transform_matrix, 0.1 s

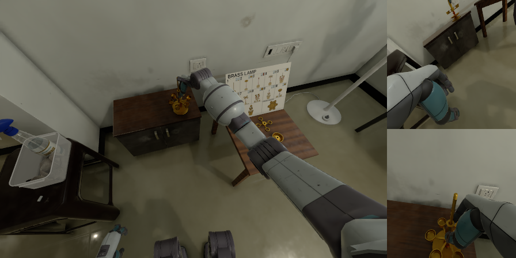R 921 -7 560, 1 41 -91, 100 -3 0, 7, tips 22 38 153, 24 75 155, 9 56 79. L 200 339 336, -1 0 -100, -100 0 1, 45, tips 21 -25 153, 30 -91 154, 6 -91 154. Base. Head -7 58. Camera 246 -8 1214, 52 -6 -85, -12 -99 0
right matrix: 0.029 1.000 0.010 0.921 0.913 -0.030 0.408 -0.007 0.408 -0.002 -0.913 0.560; gripper: 0.007; thumb: 0.022 0.038 0.153; index: 0.024 0.075 0.155; middle: 0.009 0.056 0.079
left matrix: 0.000 -1.000 -0.008 0.200 -1.000 0.000 0.000 0.339 0.000 0.008 -1.000 0.336; gripper: 0.045; thumb: 0.021 -0.025 0.153; index: 0.030 -0.091 0.154; middle: 0.006 -0.091 0.154
base: 0.000 0.000 0.000
head: -0.122 1.014

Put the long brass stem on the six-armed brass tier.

right matrix: 0.029 1.000 0.009 0.920 0.913 -0.030 0.407 -0.007 0.407 -0.003 -0.913 0.559; gripper: 0.010; thumb: 0.022 0.034 0.153; index: 0.023 0.079 0.155; middle: 0.009 0.055 0.079
left gripper: 0.046
head: -0.119 1.014
